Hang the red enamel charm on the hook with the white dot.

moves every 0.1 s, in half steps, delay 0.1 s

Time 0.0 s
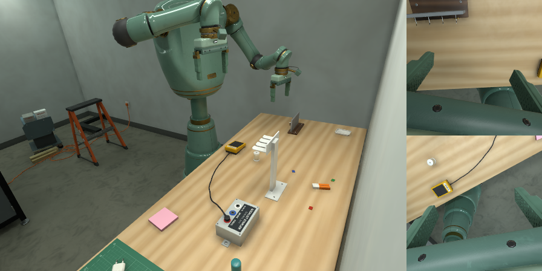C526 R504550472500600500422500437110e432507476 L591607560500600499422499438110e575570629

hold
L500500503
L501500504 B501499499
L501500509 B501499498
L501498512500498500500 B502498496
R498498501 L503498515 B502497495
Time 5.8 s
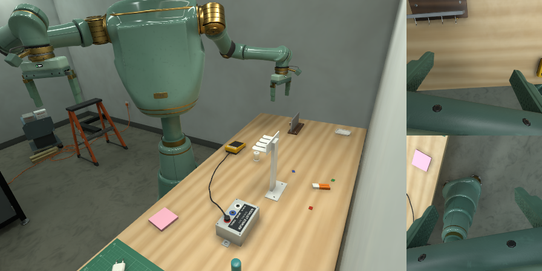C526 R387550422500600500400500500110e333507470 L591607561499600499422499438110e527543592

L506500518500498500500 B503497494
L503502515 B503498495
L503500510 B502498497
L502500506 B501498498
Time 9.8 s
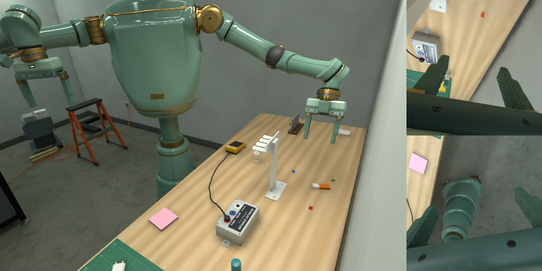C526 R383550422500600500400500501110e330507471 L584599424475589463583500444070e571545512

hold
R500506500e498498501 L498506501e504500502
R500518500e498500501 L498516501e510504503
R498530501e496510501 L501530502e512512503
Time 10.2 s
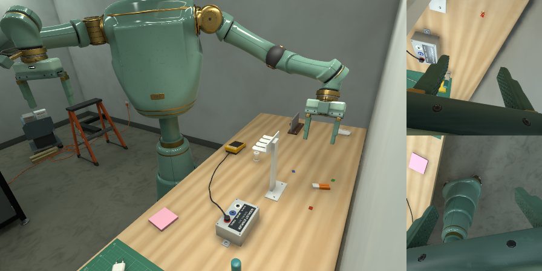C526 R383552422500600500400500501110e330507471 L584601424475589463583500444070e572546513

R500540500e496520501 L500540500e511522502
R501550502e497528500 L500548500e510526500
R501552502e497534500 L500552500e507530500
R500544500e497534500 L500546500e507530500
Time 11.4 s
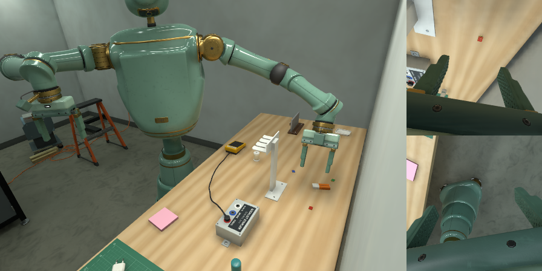C526 R383580422500600500400500501110e329528470 L584629425475589463583500444070e576564513

R498538501e498534497 L500538500e506526498
R500536500e498532497 L498536501e506524498
R500534500e498528497 L500534500e506522498
R501530502e498526497 L500530500e509518499
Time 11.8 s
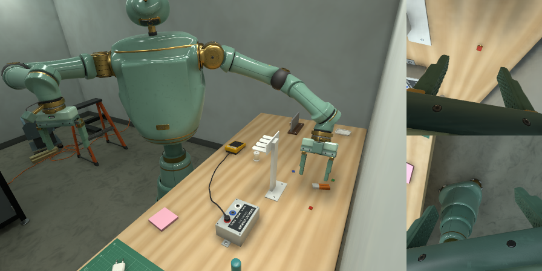C526 R383588422500600499400500501110e328535470 L584637424475589463583500444070e578570512

R500522503e498522497 L500522500e512508499
Re497510500 Le510496500
hold
hold
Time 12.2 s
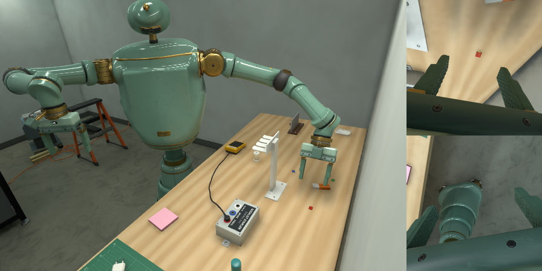C526 R383591422500600499400500501110e328537470 L584640424475589463583500444070e580570512

hold
hold
L496508491500498500460
L492516479500498500460
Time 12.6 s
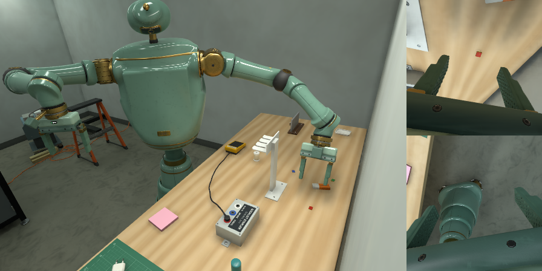C526 R383591422500600500400500501110e328537470 L583641424475589462583500444050e579571512

L486528463500498500474
L482538451
L481548450500498500500
L481552457
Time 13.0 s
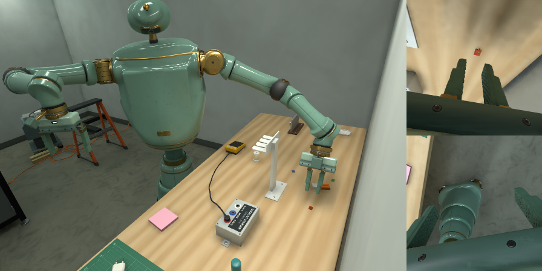C526 R383591422500600500400500501110e328538470 L580648414475589462584501445024e573581502

L488542474
L495530489499498498500
L499514498
L498506501
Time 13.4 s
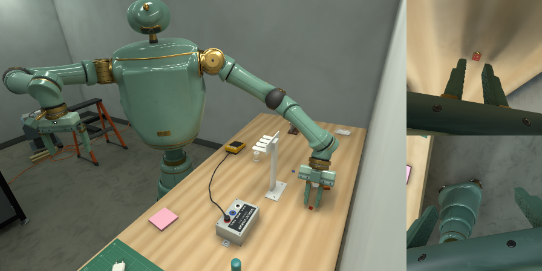C526 R383591422500600500400500501110e328538470 L578655411475589462584500446024e569586498

L500500500
hold
hold
L500504500
L499510498500502500500
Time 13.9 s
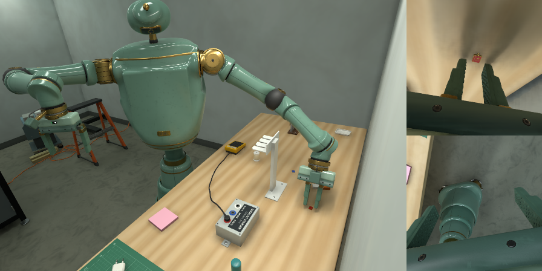C526 R383591422500600500400500501110e328538470 L578656410476589462584500446024e569586497

L499514498
R500500500 L499514498
L500512500
L500512500
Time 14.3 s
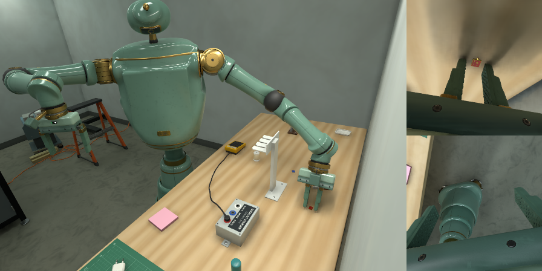C526 R383591422500600499400500501110e328538470 L578658410475589462584500445024e567587496

hold
hold
L500508500500500500492
L500506500
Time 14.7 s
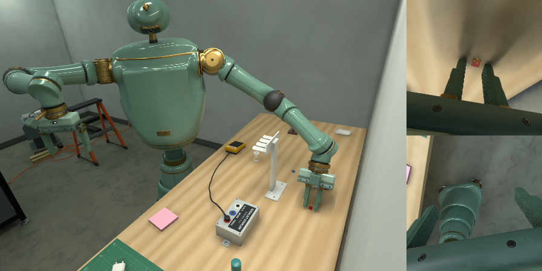C526 R383591422500600499400500501110e328538470 L577658410474589462584501445017e567587496

L502504499500500500493
hold
L502504499499500498495
hold
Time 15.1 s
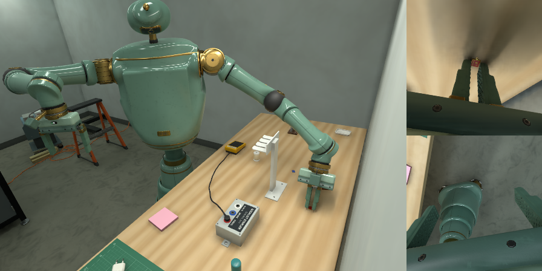C526 R383591422500600500400500501110e328538470 L578658410475589462583500445011e567587496

hold
hold
L501494502
L502480503
L505460511
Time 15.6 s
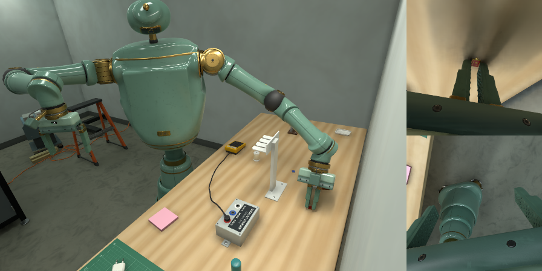C526 R383591422500600500400500501110e328538470 L578656410475589462584500445011e569586497

L512444523
L521436546
L529434568503504500500
L529440585509514496500
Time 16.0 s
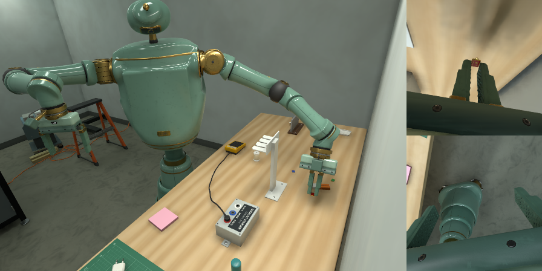C526 R383591422500600500400500501110e328538470 L583644419476589462583499445011e577576508

L527450592514524492500
L515466575514524492500
L505478555511520495500e517368485
Re501502502 L503486542508516494500e504358455
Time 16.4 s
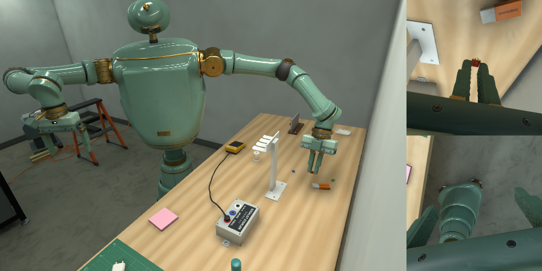C526 R383591422500600500400500501110e328538470 L586636435476593474574500432011e583552512

L513484542507512493500
L509488550510514493500
L514480574510520490500
L513478599514526485500
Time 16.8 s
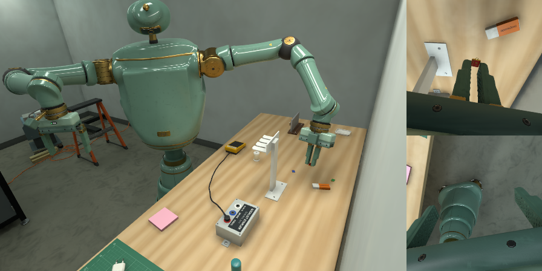C526 R383591422500600500400500501110e328538470 L588633446479596482566500425011e582532508

L511478613516530481500
L507482616516532481500
L504484615513532481500
L503486614513530481500
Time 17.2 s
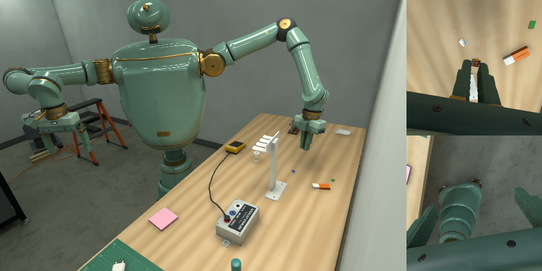C526 R383591422500600500400500501110e328538469 L590629470491599494547499412011e577515512

L501488613512530479500e472438498
L498492613510532480500e469444485
L495492610509530479500e467452467
L494494608508530480500e461464429
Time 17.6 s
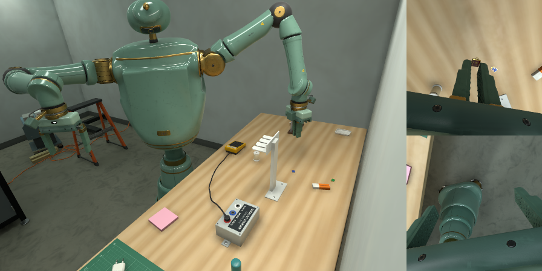C526 R383591422500600500400500501110e328538470 L590628494506600501526499404011e571503509

L492494605506530481500e460492381
L495496605505530479500e473528374
L492498602500530480500
L500498606499530478500
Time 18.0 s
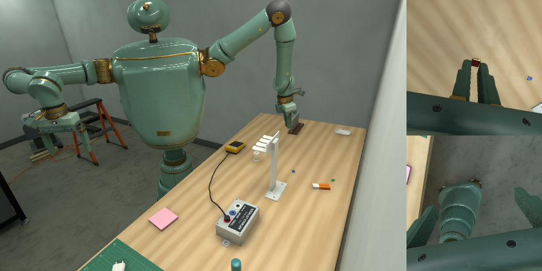C526 R383591422500600500400500501110e328537470 L589627517521598501504500400011e566507488

L503498609498528477500
L503498606498528477500
L505500605498528477500
L511502603498528477500
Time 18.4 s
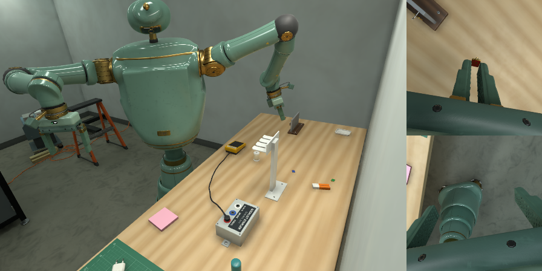C526 R383591422500600500400500501110e328538470 L589626540536593493483499401011e576520496

L515504603496530478500
L521506604495530479500
L530508599492528479500
L538510593490528480500
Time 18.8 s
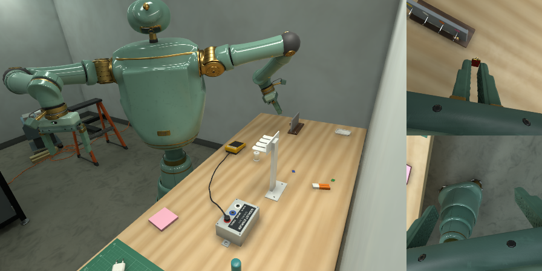C526 R383591422500600500400500501110e328538470 L594628561547586481462500407011e583538515

L549510588490528480500
L556510581490526480500
L548510556492518486500
L533506533495512489500
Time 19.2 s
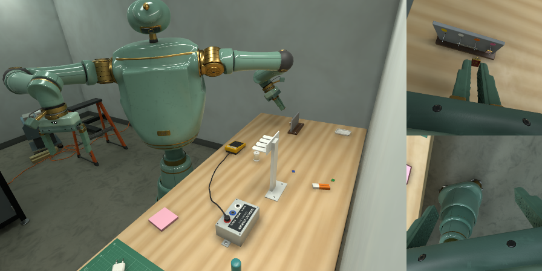C526 R383591422500600500400500501110e328538470 L604630578551579465445499416011e582556531

L518502512
hold
hold
hold
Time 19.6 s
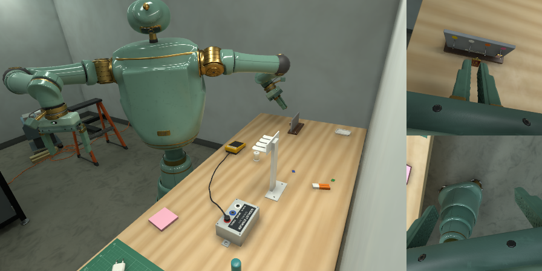C526 R383591422500600500400500501110e328538470 L606630580553577464444500417011e582558534

hold
hold
L503510500
L504522502
L506538505
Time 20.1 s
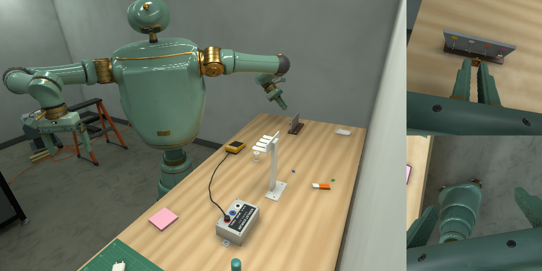C526 R383591422500600500400500501110e328538470 L606633580553577463443500418011e581559534

L511546505
L514550499
L516546495
L518536494
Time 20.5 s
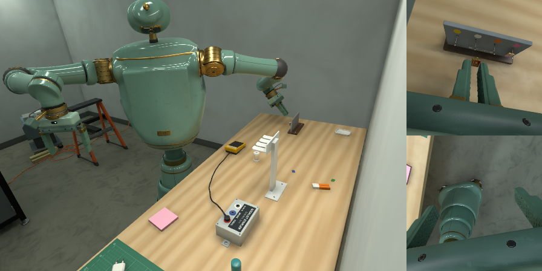C526 R383591422500600500400500501110e328538470 L609643580553577463443499418011e580564537

L515524494
L511512495
L506506495
hold
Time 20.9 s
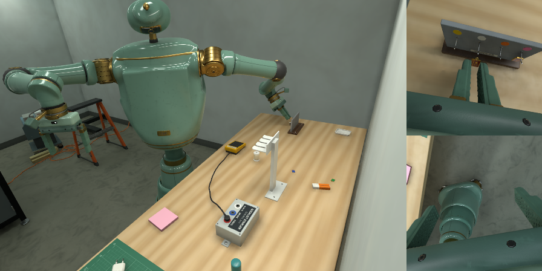C526 R383591422500600500400500501110e328538470 L612647578553577464444500417011e579565537

L502500499
hold
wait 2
L503500498
L505502496
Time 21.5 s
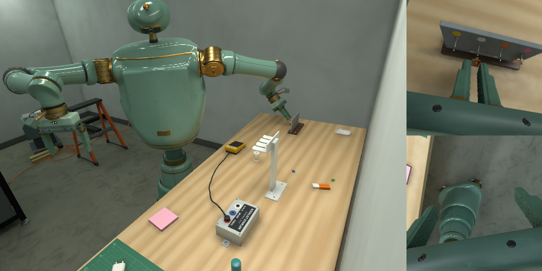C526 R383591422500600500400500501110e328538470 L612647578553577464444500417011e579565537

L505502496
L505502496
L505502496
L505502496
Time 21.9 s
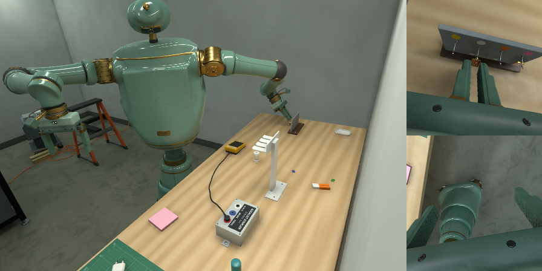C526 R383591422500600500400500501110e328538470 L613647577553577464444500417011e579565537

L503502498
L505502496
L505502496
L506500495
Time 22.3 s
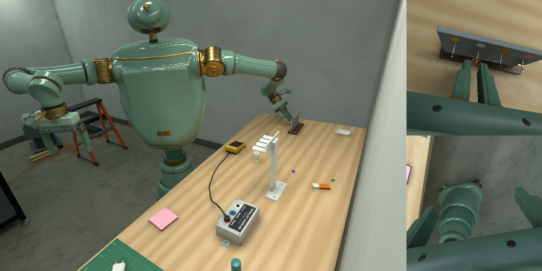C526 R383591422500600500400500501110e328538470 L614648576553577464443500418011e580565536

L505500496
L505498496
hold
hold
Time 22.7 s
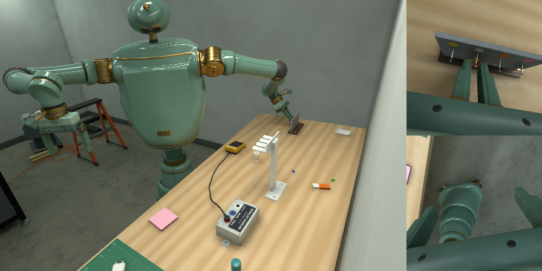C526 R383591422500600500400500501110e328538470 L615648576553577464444500417011e580565536

hold
L500500503500500500510
hold
hold
hold
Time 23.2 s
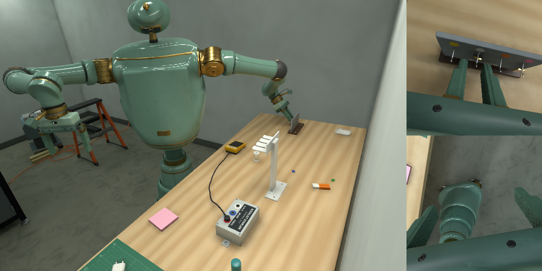C526 R383591422500600500400500501110e328538470 L615648576553577464444500417021e580565536

L498498501
L492498503
L481492511
L469486522
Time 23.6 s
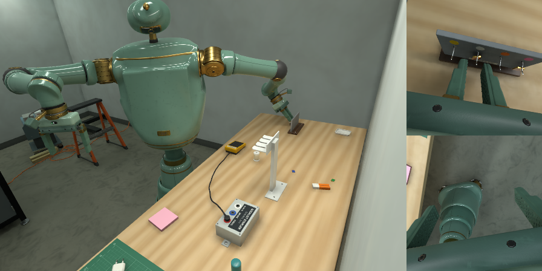C526 R383591422500600500400500501110e328538470 L613647577553577464444500417021e580565536

L455472533500500500529
L439456542
L436446544500500500529
L442442539
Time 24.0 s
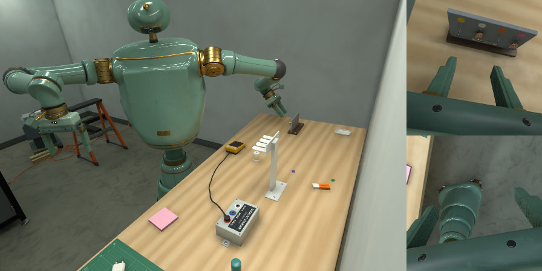C526 R383591422500600500400500501110e328538470 L602639585553577464444500417070e579564540

L460454527
L484478512
hold
hold
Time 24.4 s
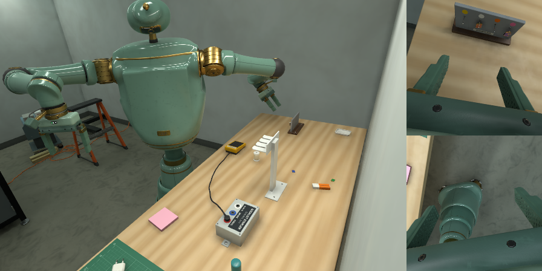C526 R383591422500600500400500501110e328538470 L597633588553577464444500417070e579563542

hold
hold
hold
hold
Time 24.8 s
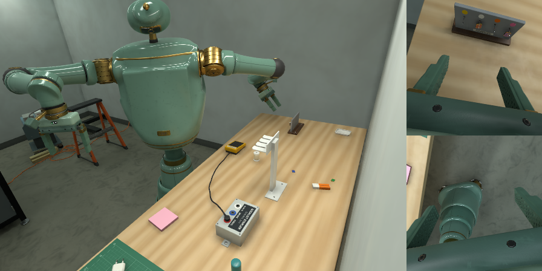C526 R383591422500600500400500501110e328538470 L597633588553577464444500417070e579563542

hold
hold
hold
hold
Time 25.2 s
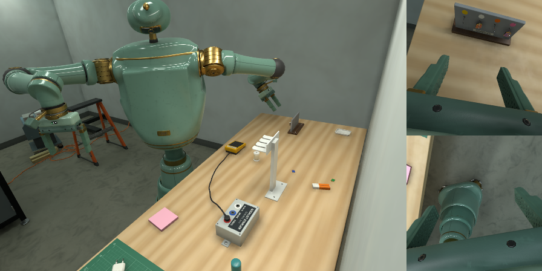C526 R383591422500600500400500501110e328538470 L597633588553577464444500417070e579563542

done
